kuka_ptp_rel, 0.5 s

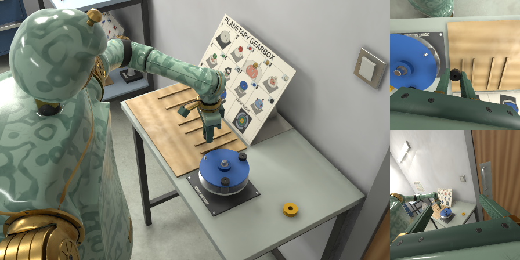R joints 21 60 22 107 -73 87 -64, 414 -331 1318, 39 92 -7, 92 -39 -6, 110. L joints 21 66 -31 113 97 -106 77, 368 389 917, 0 1 -100, -18 98 1, 24. Torso joints 396. Base. Camera 256 -589 1867, 5 73 -69, 100 -7 0

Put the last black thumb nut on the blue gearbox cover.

R: PTP_REL {A1 0.08, A2 0.04, A3 -0.01, A4 0.03, A5 0.02, A6 -0.02, A7 0.09}
L: PTP_REL {A1 8.07, A2 -4.19, A3 -8.67, A4 9.31, A5 2.74, A6 -8.58, A7 59.28}
L: GRIP(11.8)
